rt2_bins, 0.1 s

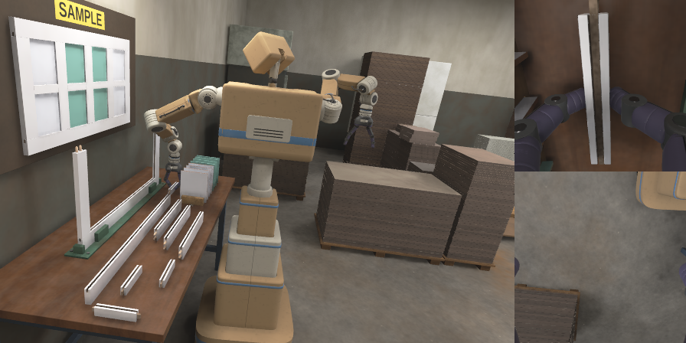R 170 -497 1137, 0 0 -100, 0 100 0, 126, tips 0 -74 146, 0 74 147. L 232 476 766, 0 0 -100, 9 100 0, 11, tips 0 13 145, 0 -15 146. Base. Camera -1492 87 1453, 95 -4 -30, -1 -99 11

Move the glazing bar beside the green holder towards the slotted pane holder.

0 128 128 128 128 128 128 0 128 128 128 128 128 128 128 128 127 128 128 128 255 128 128 128 128 128 128 128 128 128
